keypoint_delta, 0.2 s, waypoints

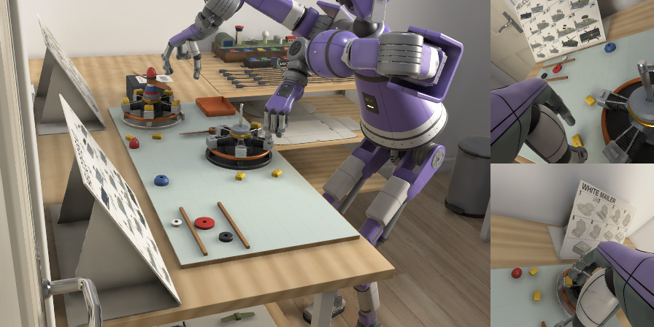R -144 461 1540, 0 100 0, -93 0 37, 66, tips 15 6 125, 23 88 126, 6 87 125, -10 40 66. L 108 571 1390, 0 100 0, 51 0 86, 21, tips 15 -22 125, 15 -72 126, 6 -43 74, -10 -40 66. Base. Camera 675, 2 43 90, 100 -6 0

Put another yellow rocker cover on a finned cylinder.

R500500500504500497496500501t500499500i501500500m500500500r500500500 L509528463501500501497500493t500500500i500500500m501499498r500500500 B500500500
